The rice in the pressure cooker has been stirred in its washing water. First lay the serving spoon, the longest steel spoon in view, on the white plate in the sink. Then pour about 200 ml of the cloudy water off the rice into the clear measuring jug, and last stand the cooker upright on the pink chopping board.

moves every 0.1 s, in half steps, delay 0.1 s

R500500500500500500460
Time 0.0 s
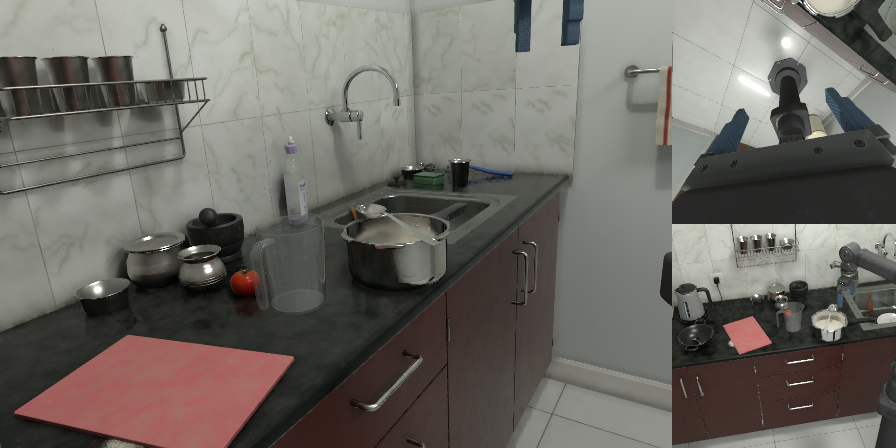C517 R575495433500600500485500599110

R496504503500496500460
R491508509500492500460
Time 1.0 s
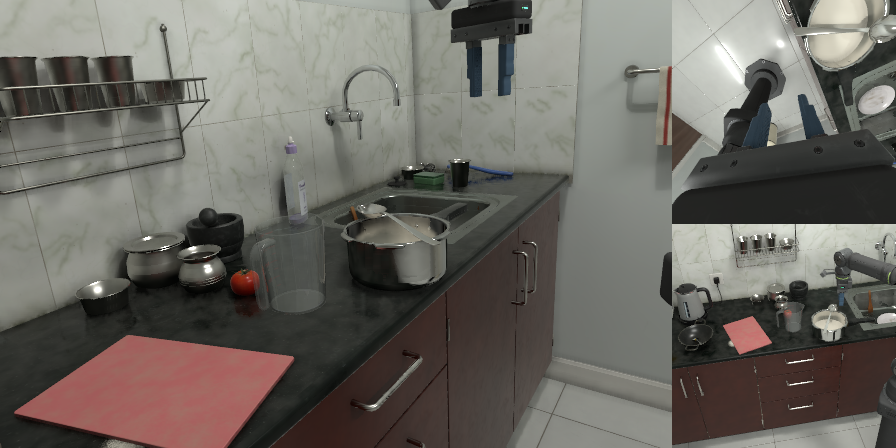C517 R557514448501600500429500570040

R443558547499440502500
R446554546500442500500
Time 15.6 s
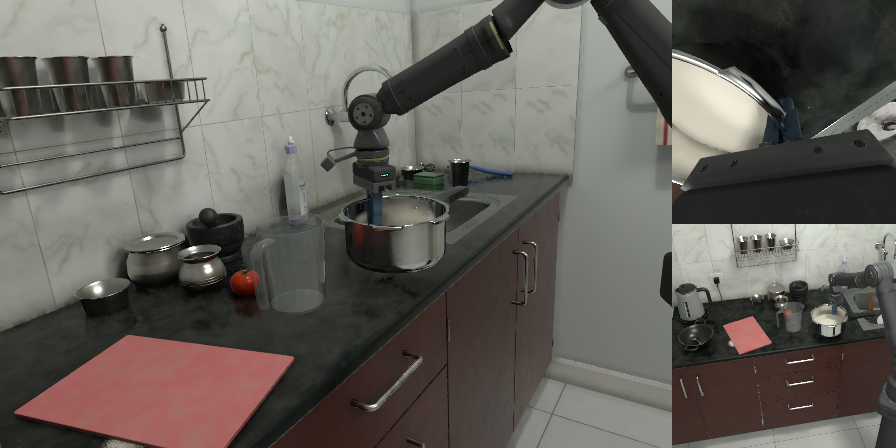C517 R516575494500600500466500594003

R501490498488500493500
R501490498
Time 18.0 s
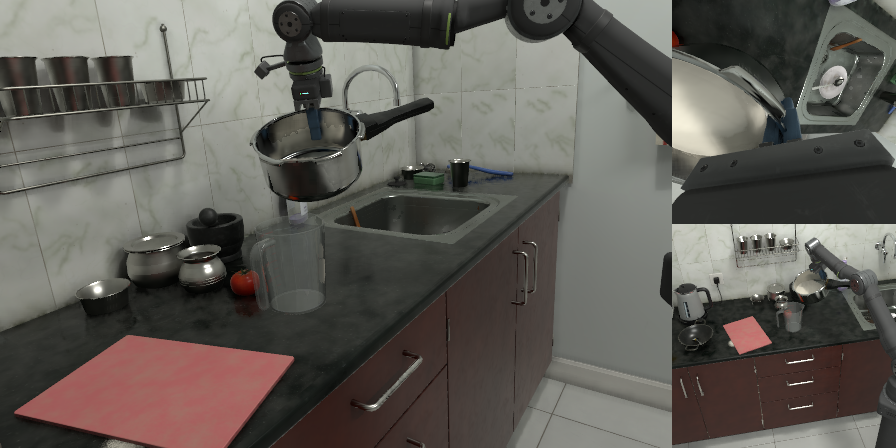C517 R486526500506592538510462592003

R484478483505506498500
R491482486503502499500
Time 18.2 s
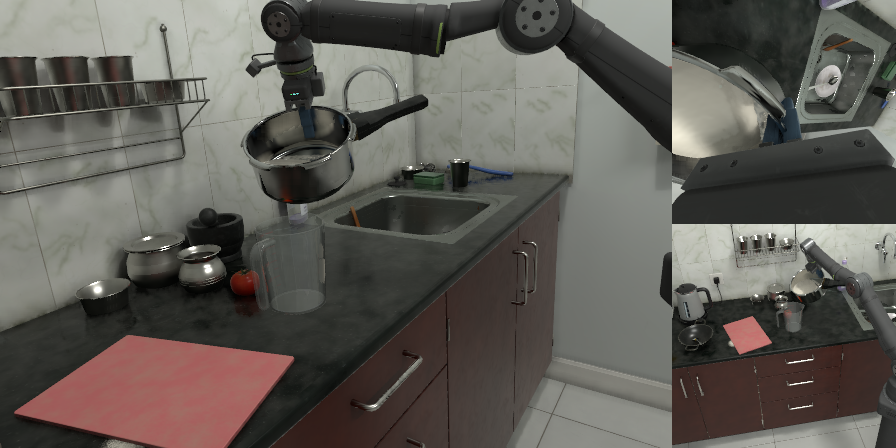C517 R485524499508590543513457589003

R495486488500500500500
R500486491498500499500
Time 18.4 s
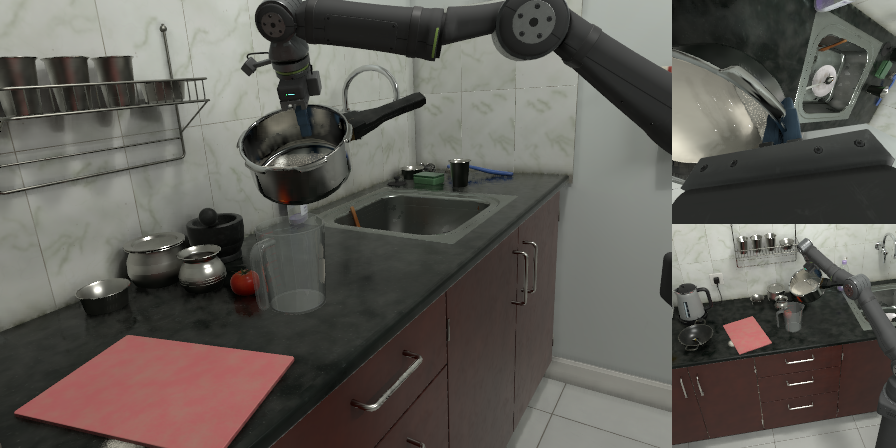C517 R484524498508589545513454588003

hold
R503492495491500500500
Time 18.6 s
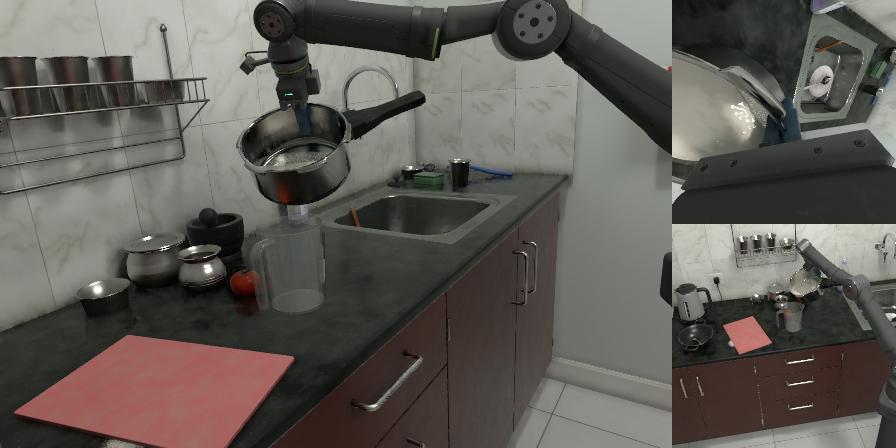C517 R483523498509588547512452587003

hold
hold
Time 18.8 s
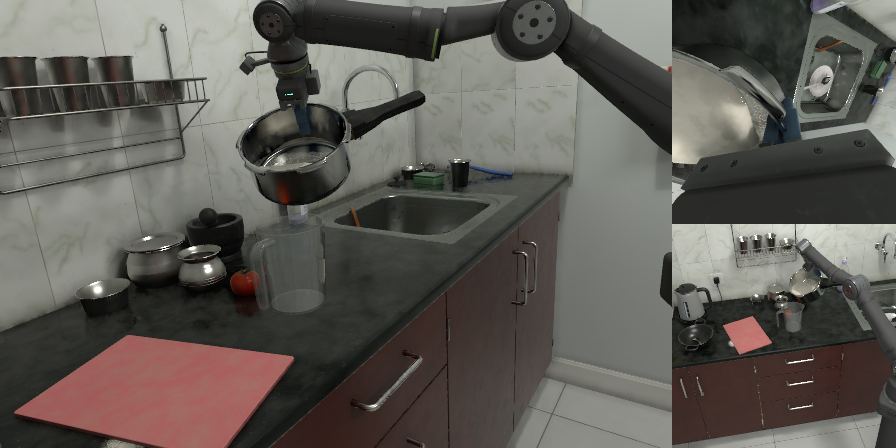C517 R484523498509588547512453587003

R502494496
hold
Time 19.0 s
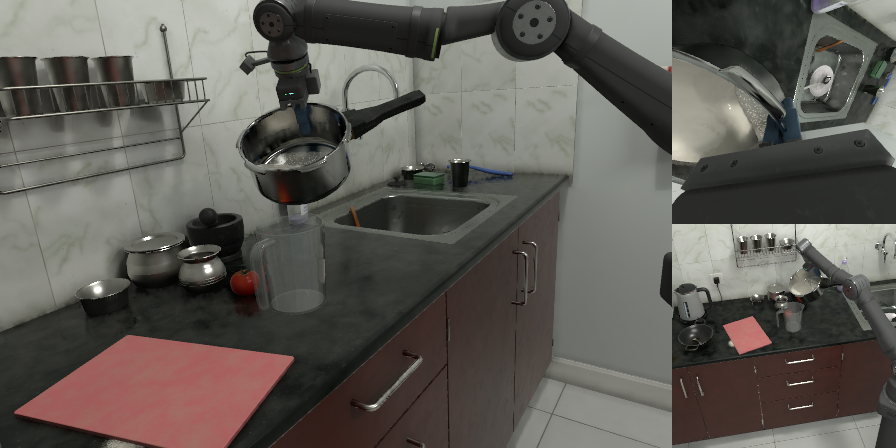C517 R484523498509588547512453587003

hold
R503492495492500502500
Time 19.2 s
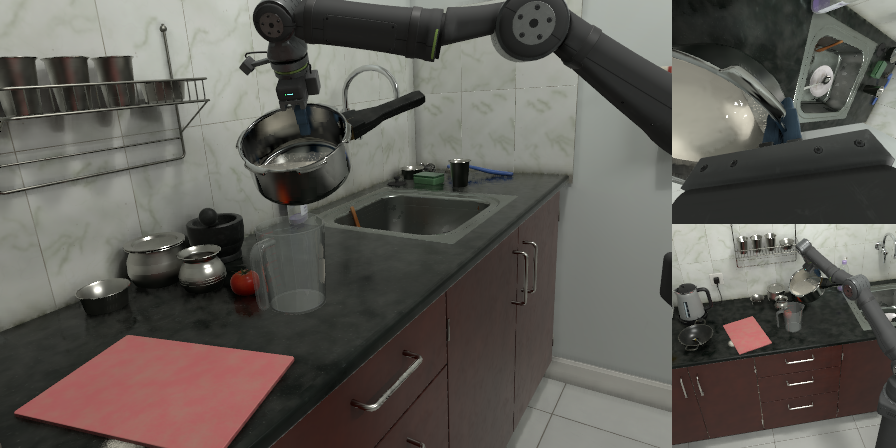C517 R484523498509588547512453587003

hold
hold
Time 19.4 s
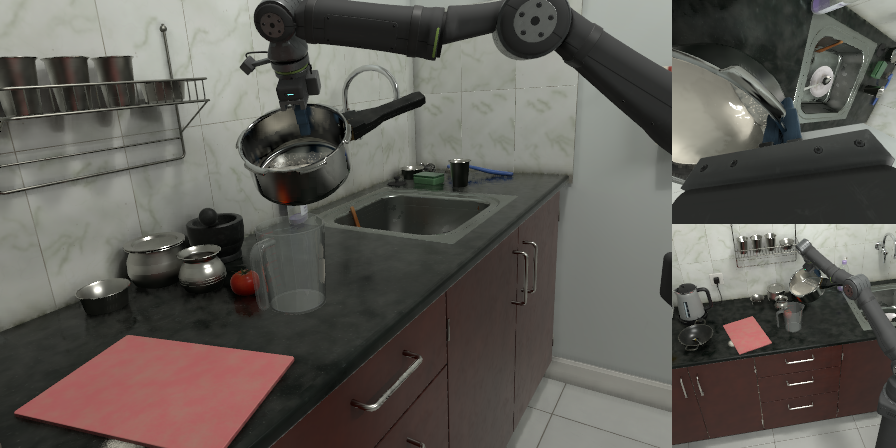C517 R484523498508588547513452587003

R502494496490500501500
hold
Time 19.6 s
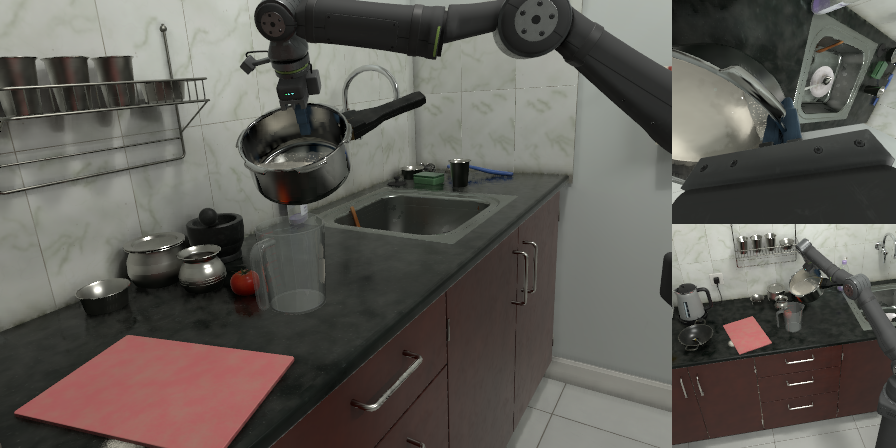C517 R483523498507588546513453587003

hold
hold
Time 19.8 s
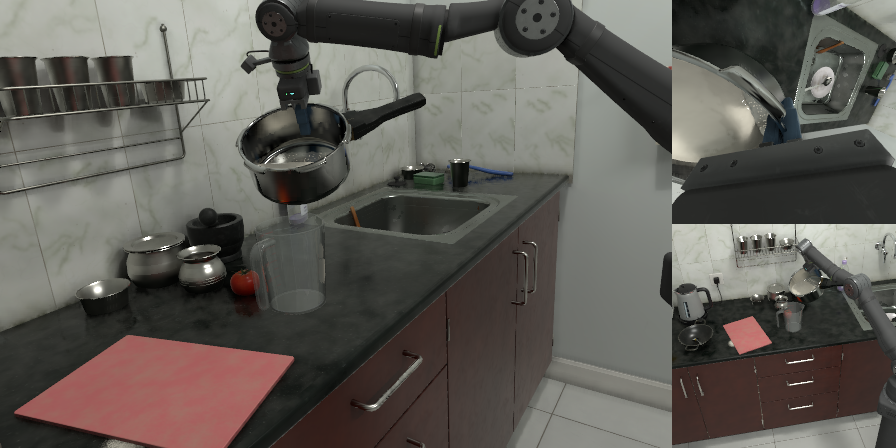C517 R484523498507588546513453587003

hold
hold
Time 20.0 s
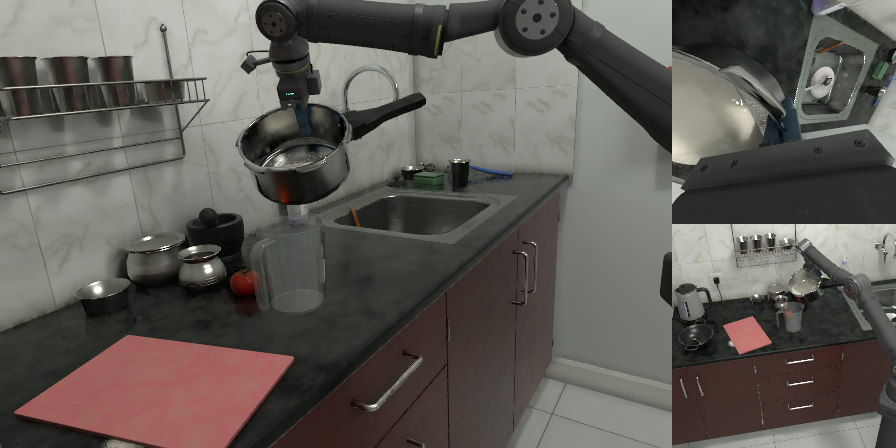C517 R484523498507588546513453587003

hold
hold
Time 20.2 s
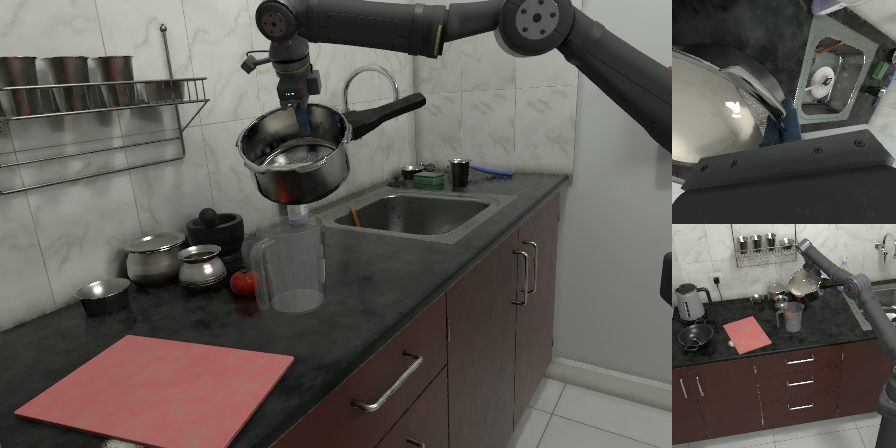C517 R484523498507588546513453587003

hold
hold
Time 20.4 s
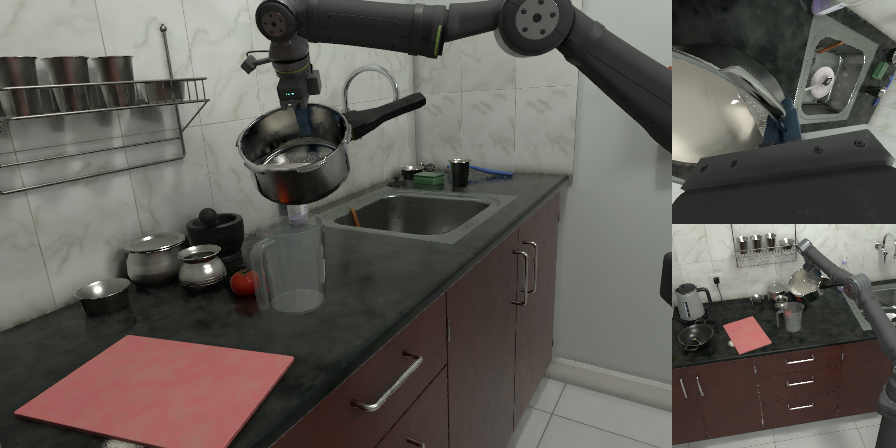C517 R484523498507588546513453587003

hold
hold
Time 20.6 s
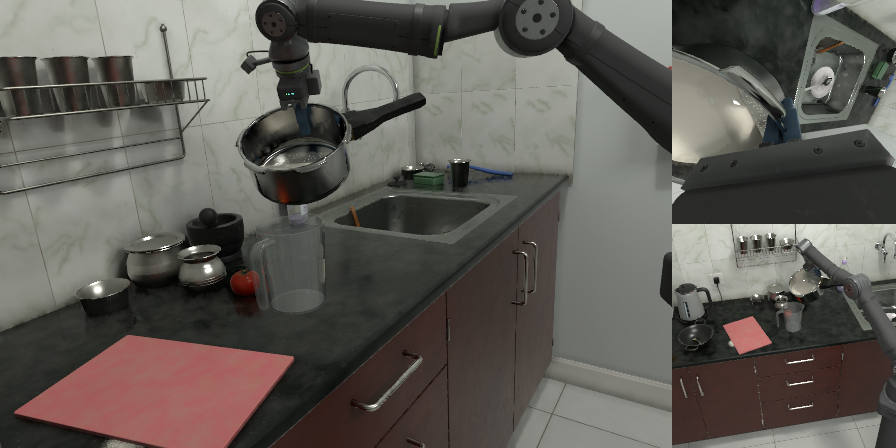C517 R484523498507588546513453587003

hold
hold
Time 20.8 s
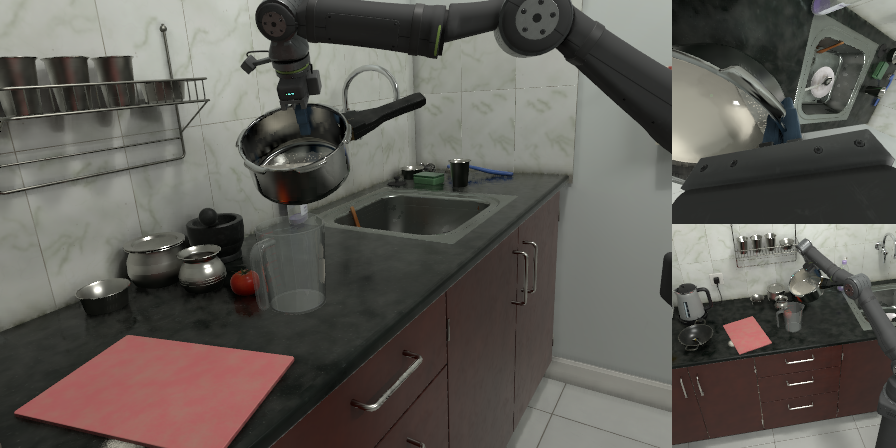C517 R484523498507588546513453587003

hold
hold
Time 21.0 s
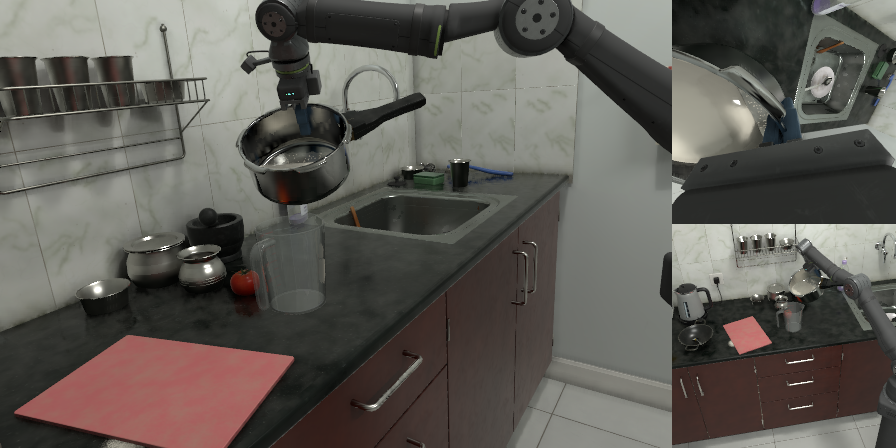C517 R484523498507588546513453587003

hold
hold
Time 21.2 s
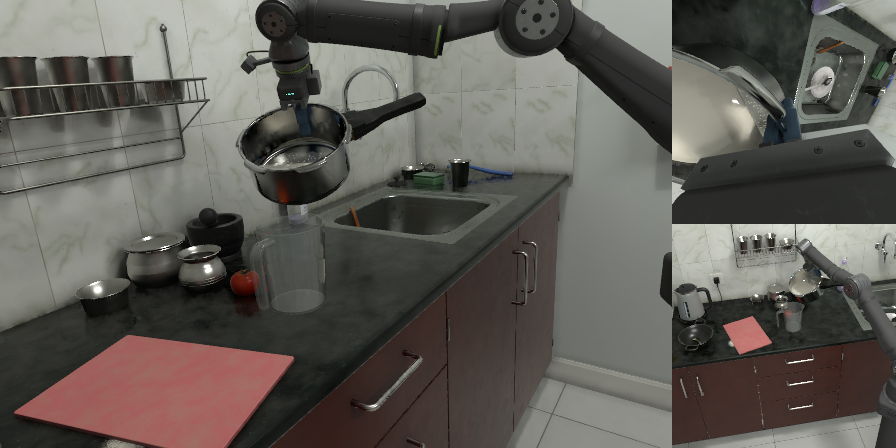C517 R484523498507588546513453587003

R502490492494500499500
R503490490496500500500
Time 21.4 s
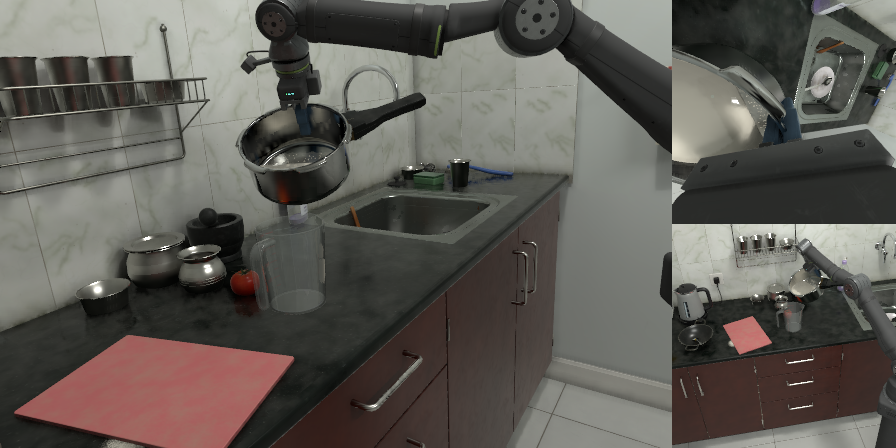C517 R484523498507588547513452587003

R501490485497500501500
R501488485498500499500
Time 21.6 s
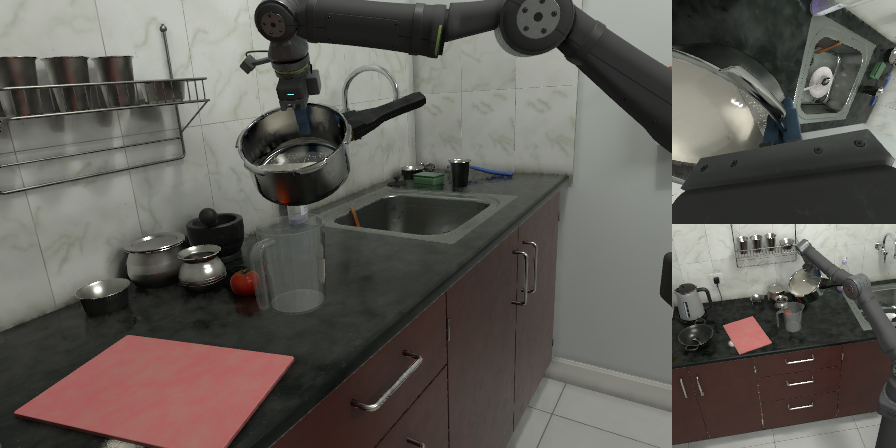C517 R484523497507587549513451586003

R500484479501500498500
R500484479501500498500
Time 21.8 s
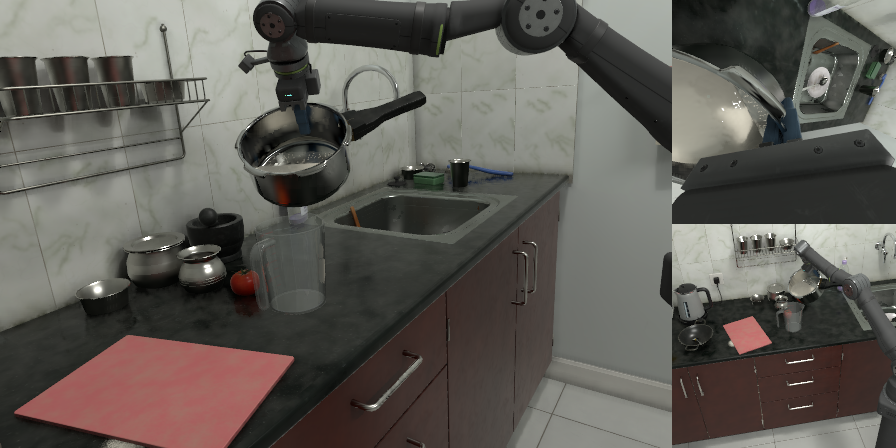C517 R483522495508585552512448584003

R498486474503500499500
R499488477503500499500
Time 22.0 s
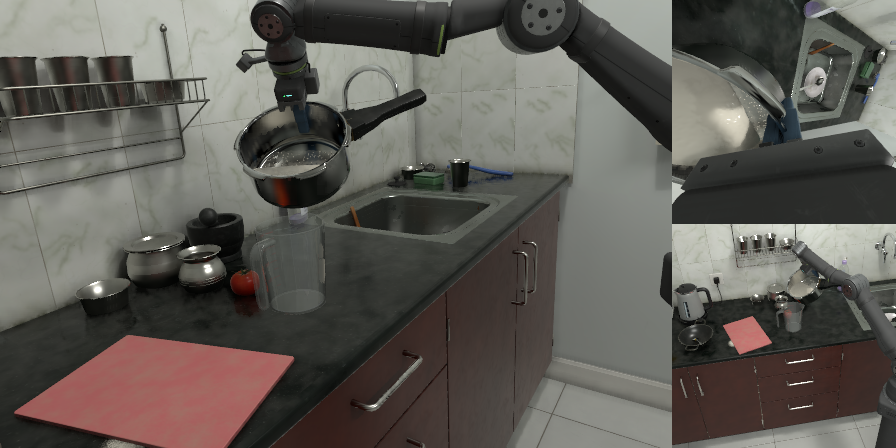C517 R483521493508584554512445583003

R499488477501500498500
R499486481498500499500
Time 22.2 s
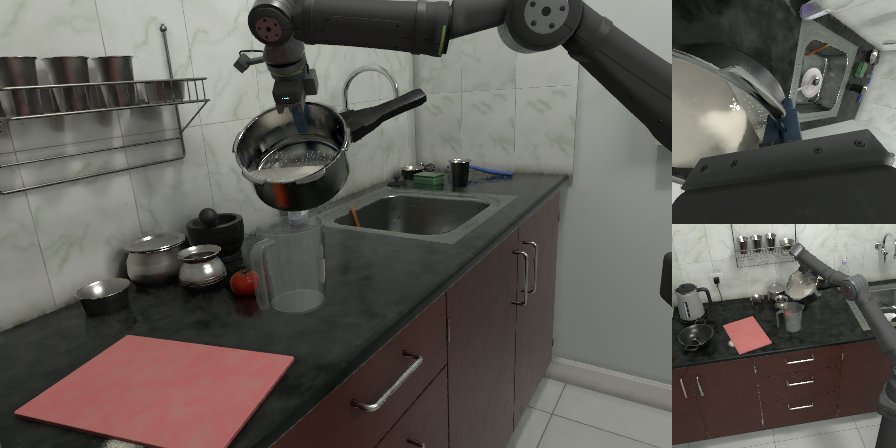C517 R483521491508581558512441580003

R500488484498500499500
R502488488500500500500
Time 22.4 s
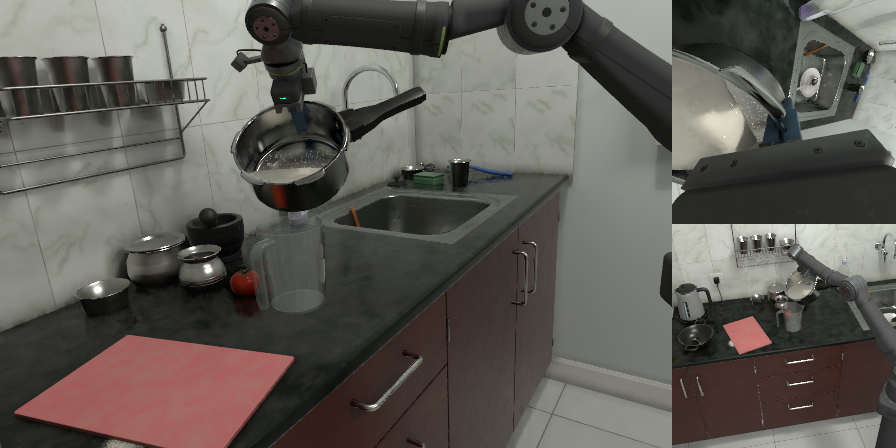C517 R482520490509579560511439579003

R502490488498500499500
R501488489496502498500
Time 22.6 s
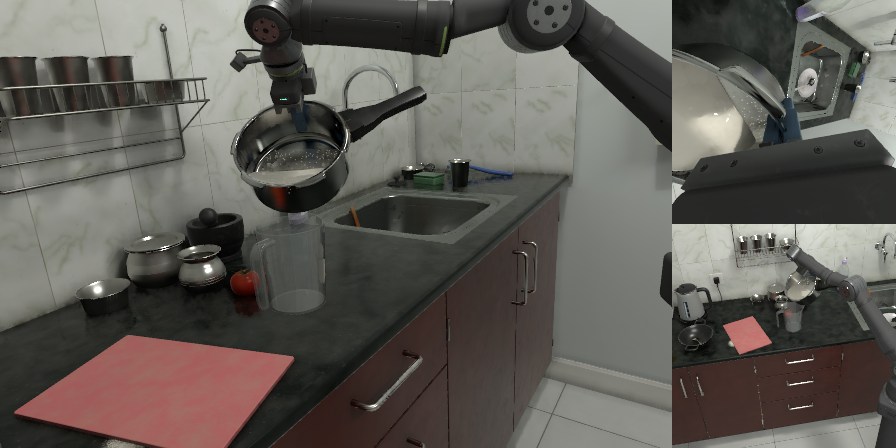C517 R482520489509578562511437577003

R500490491496502498500
R499490493497500501500
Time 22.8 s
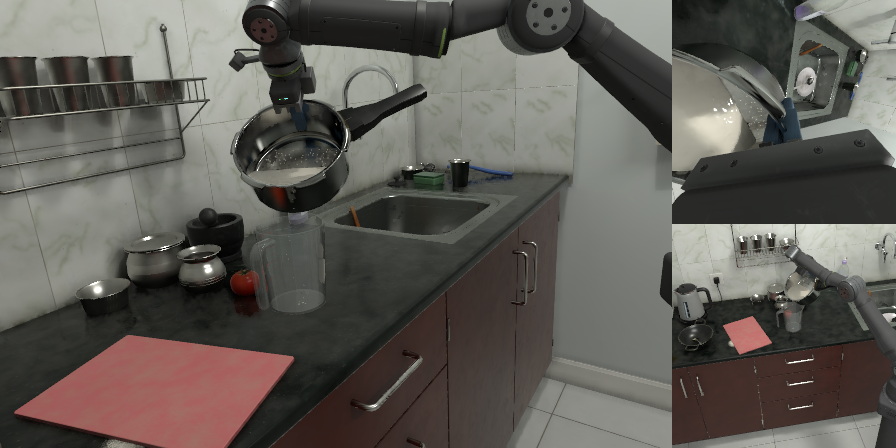C517 R482519488510577563511436576003

R501492494
R503492495
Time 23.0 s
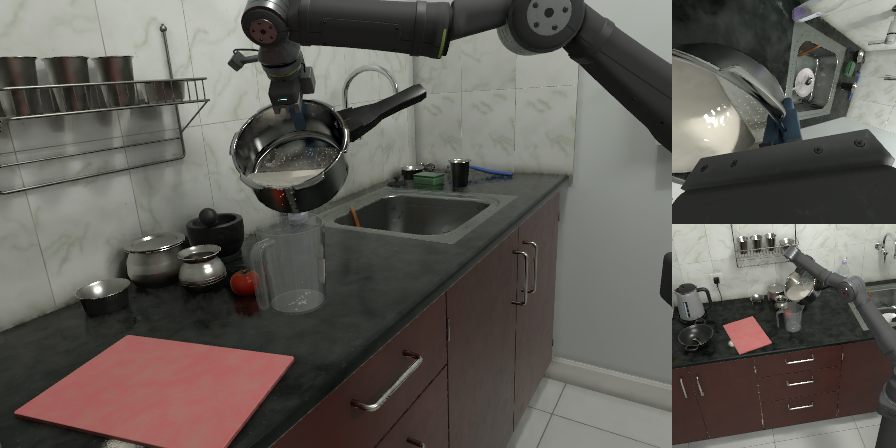C517 R482519488510577564511436576003

R503490495496500500500
R501490494
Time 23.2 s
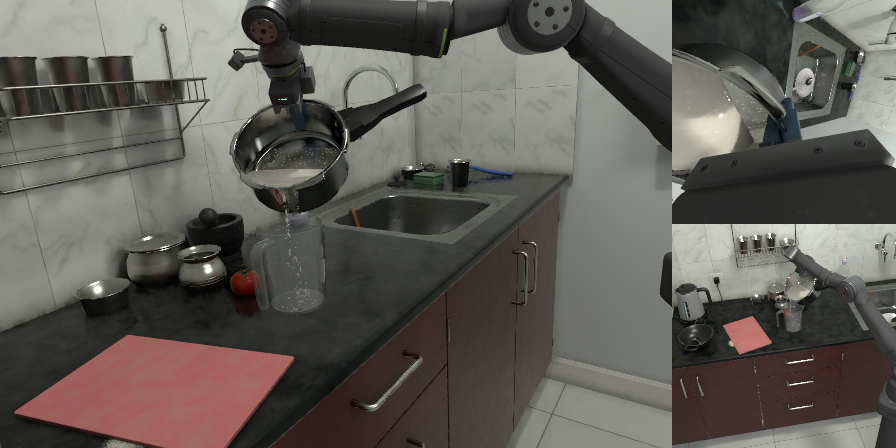C517 R482519488510577564511436576003

R501492494496500500500
R501492494
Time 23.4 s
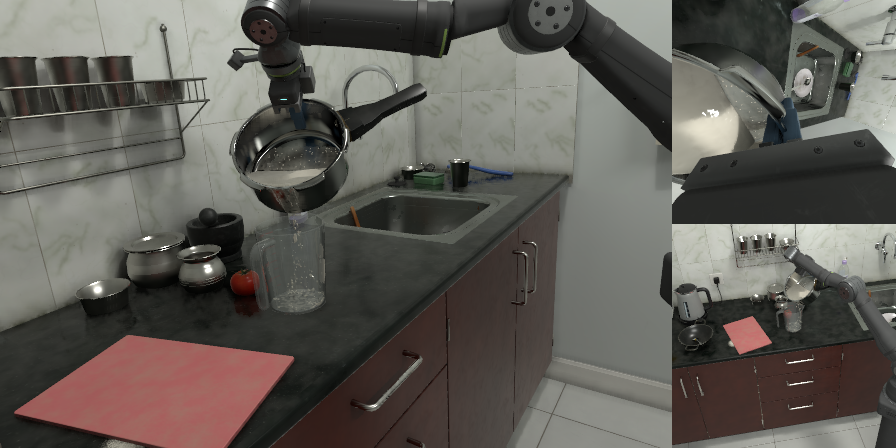C517 R482519487510576565511435575003

R501492494496500500500
R501492494
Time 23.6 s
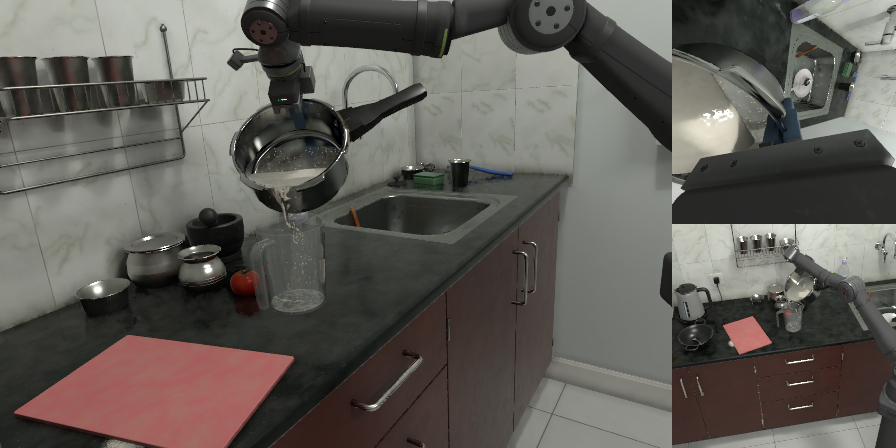C517 R482519487510575565511434574003

R501492494496500500500
hold
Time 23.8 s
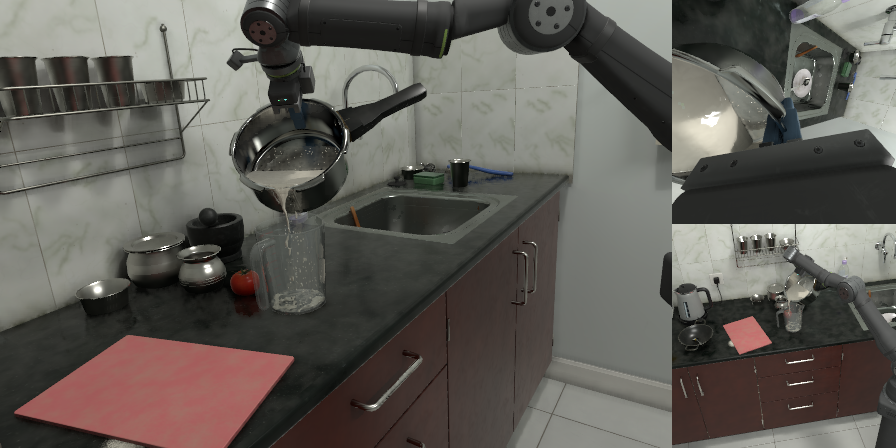C517 R482518487510575566511433574003

R501492494496500500500
R501490494
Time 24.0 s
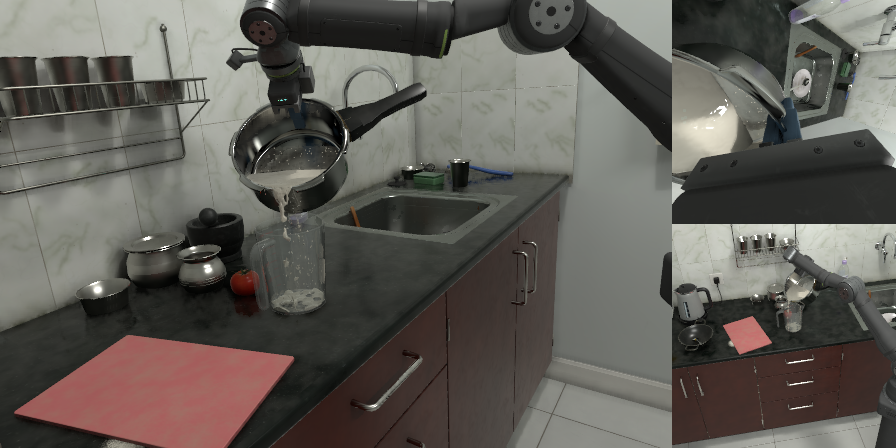C517 R482518487510574566511433573003

R502492492496500500500
R501492494
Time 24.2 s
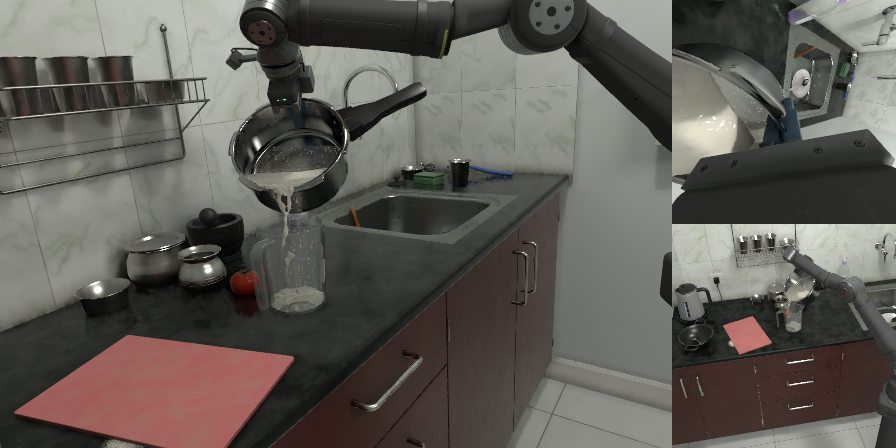C517 R482518486510574567511433573003

R501492494496500498500
R501492494
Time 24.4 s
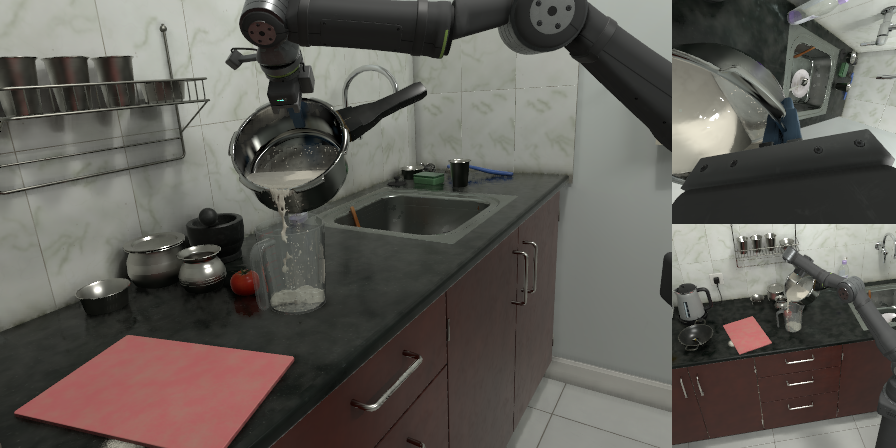C517 R482518486510574567511432573003

R502492492496500500500
hold
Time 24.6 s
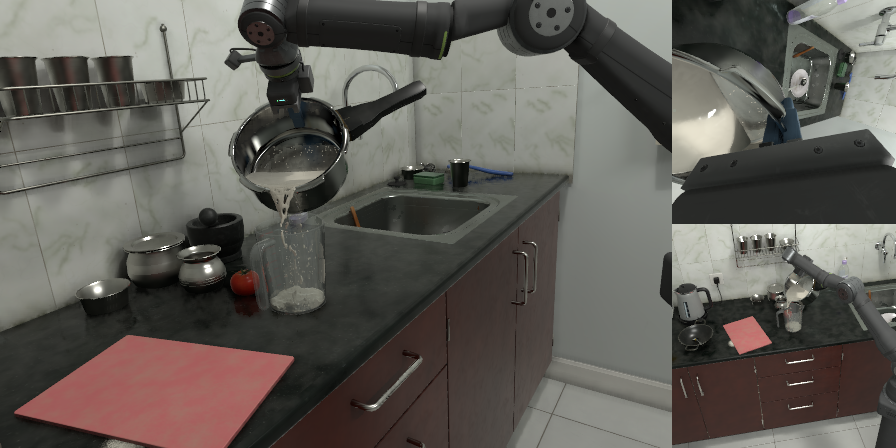C517 R482518486510573568511431572003

R501492494496500500500
R500492496
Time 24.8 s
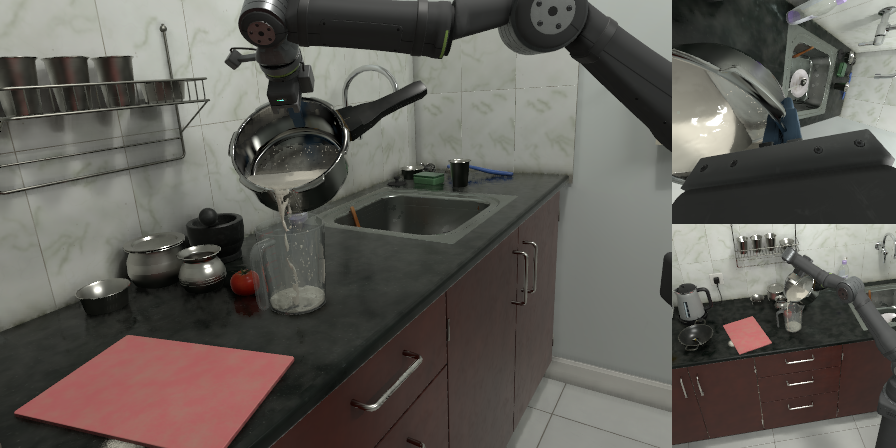C517 R482518486510573568511431572003

R501492494496500500500
R503492495496500498500
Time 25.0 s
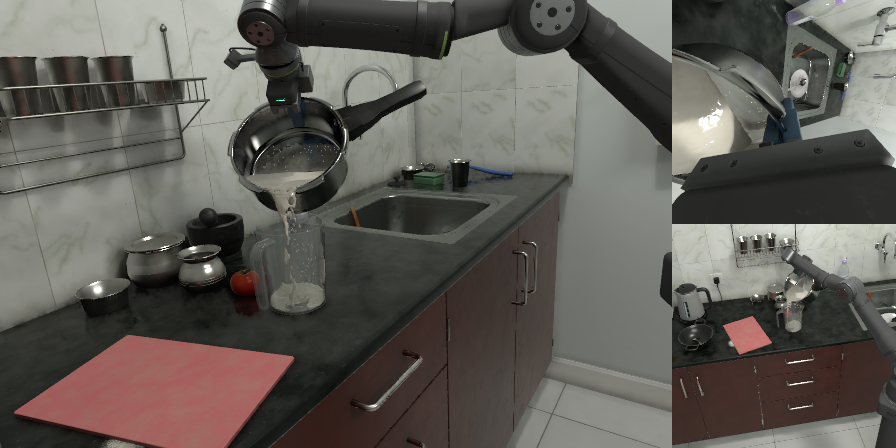C517 R482517485510572569511431571003

R501492494
R501492494496500500500
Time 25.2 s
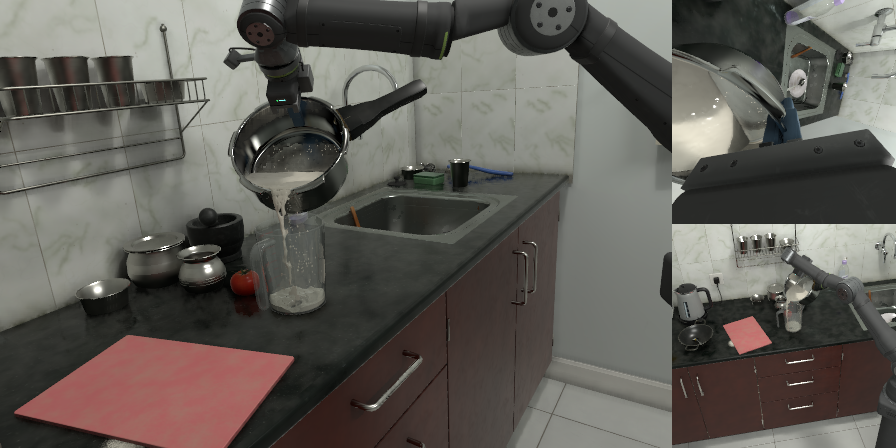C517 R482517485511571569510430571003

R503492495497500501500
R503494495
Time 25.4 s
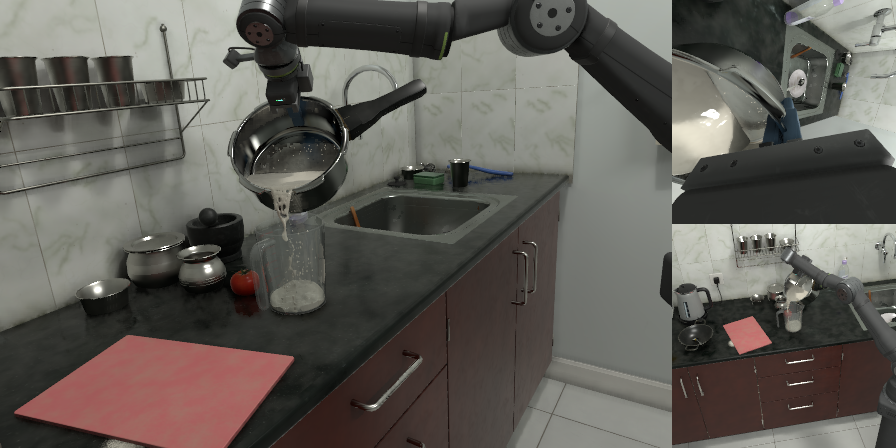C517 R482517485510571570510429570003

R501492494
R501492494496500500500
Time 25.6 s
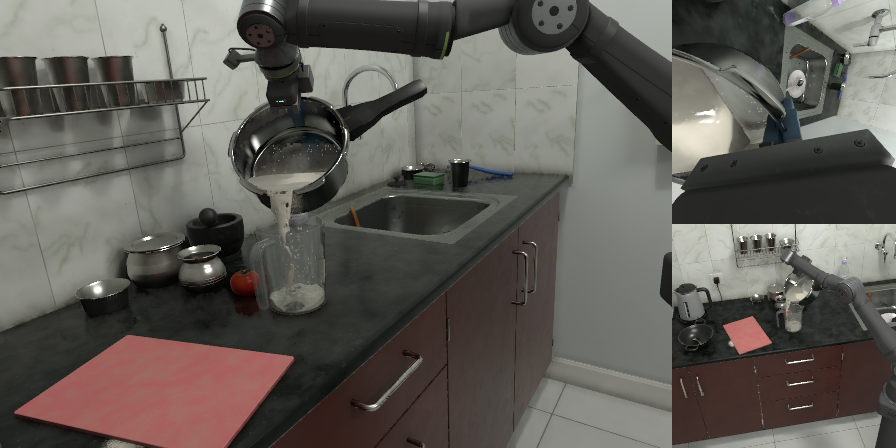C517 R482517485510571570510429570003

R501492494
R501492494496500498500
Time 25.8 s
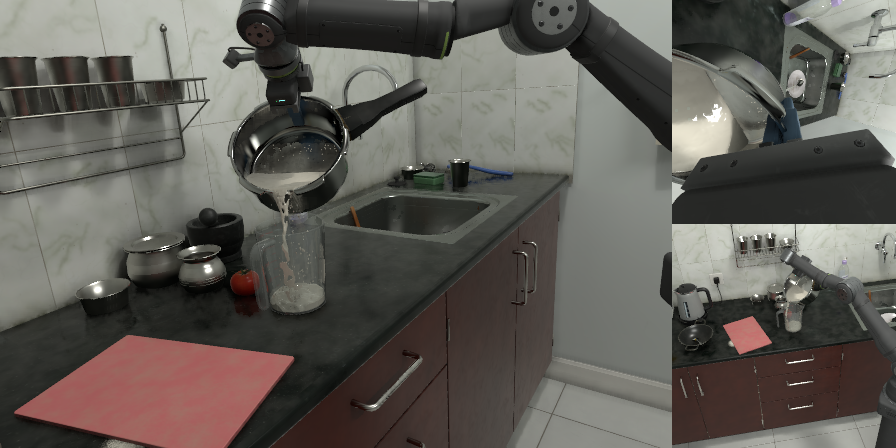C517 R482517484510570571510429569003

hold
R501494494497502501500
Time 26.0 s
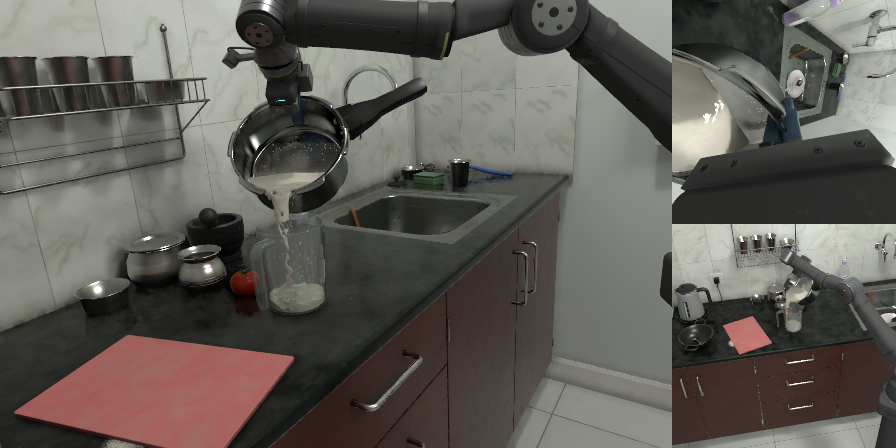C517 R482516484511570571510428569003

R501494494
R501492494496500498500
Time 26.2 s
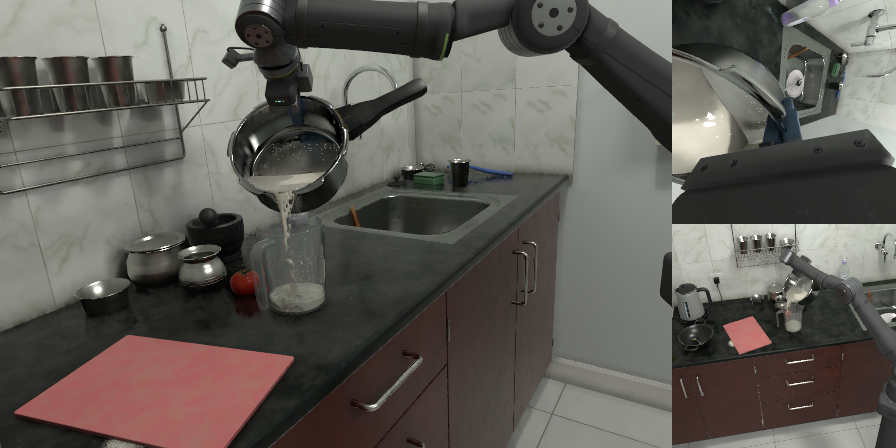C517 R482516484511569572511428568003

R501492494
R501494494497500501500
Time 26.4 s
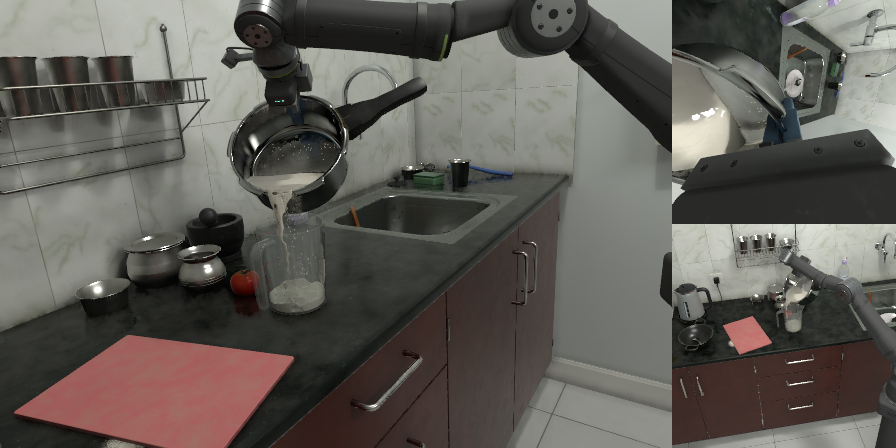C517 R482516484511569572510427568003

R501494494497500501500
R503492495
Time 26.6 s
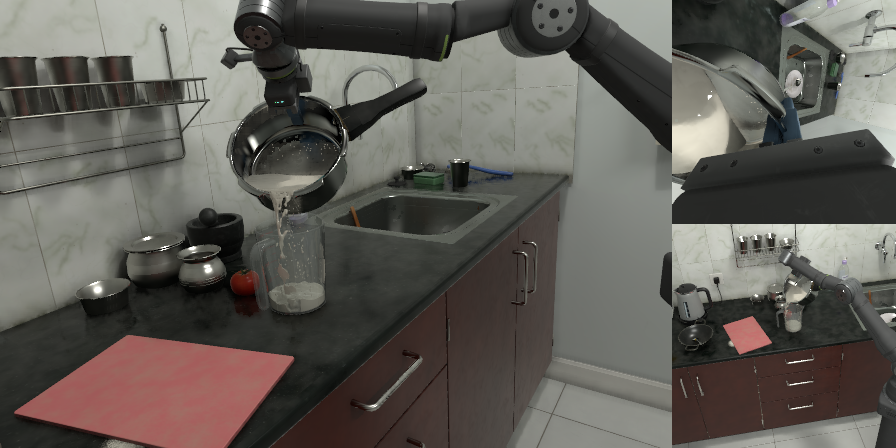C517 R482516483511568573510426567003

R501492494496500498500
hold
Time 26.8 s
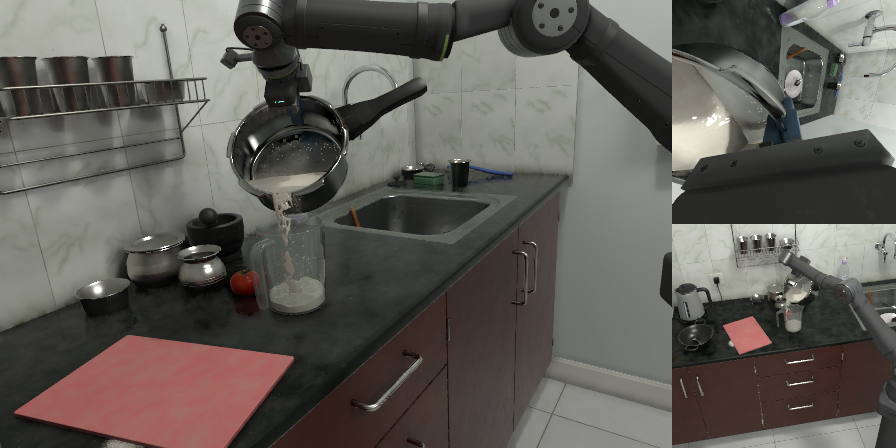C517 R482516483511568573510427567003

R501494494
R502492496496500500500
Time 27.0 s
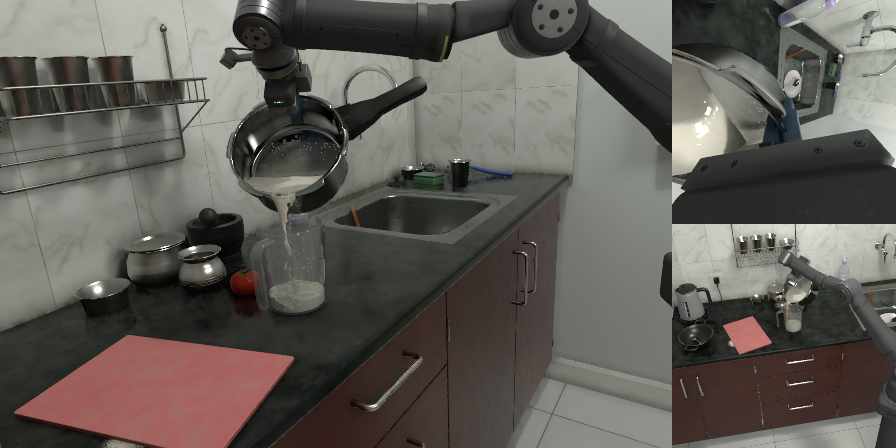C517 R482516483511567573510426566003

R501492494498500499500
hold
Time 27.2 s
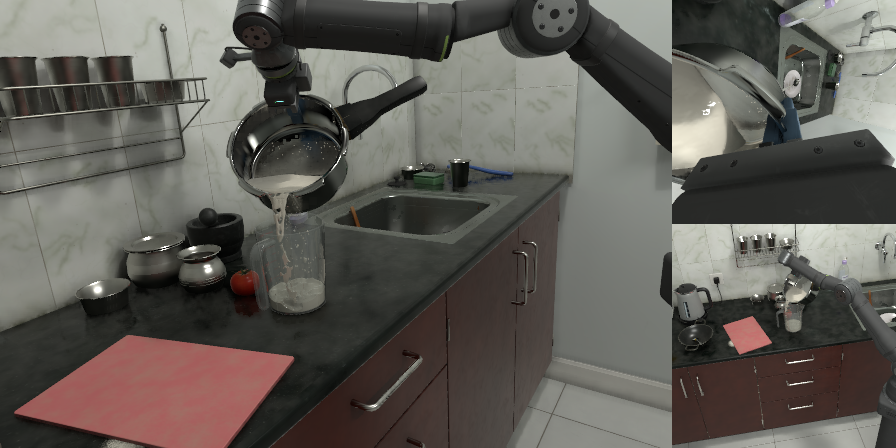C517 R481515482511566574510425566003

hold
hold
